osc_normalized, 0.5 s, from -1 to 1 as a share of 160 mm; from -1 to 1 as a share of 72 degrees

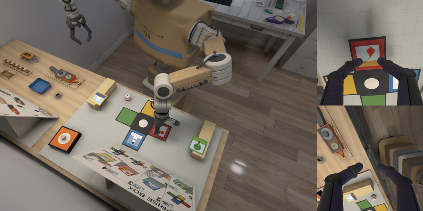R 368 -299 219, 0 0 -100, -98 22 0, 29, tips 0 -23 146, 0 22 147. L 441 326 55, 0 0 -100, 97 22 0, 30, tips 0 23 146, 0 -23 147. Base. Camera 738 540 831, -43 -33 -84, -64 77 2

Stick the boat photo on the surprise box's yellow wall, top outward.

[-0.003, -0.002, 0.001, 0.000, 0.000, 0.000, 0.54, 0.000, 0.000, 0.000, 0.000, 0.000, 0.000, 0.026, -0.110, 0.325, -0.036, -0.006, 0.076, 0.57, 0.000, -0.006, -0.005, 0.000, 0.009, -0.001, 0.000, 0.000, 0.000]
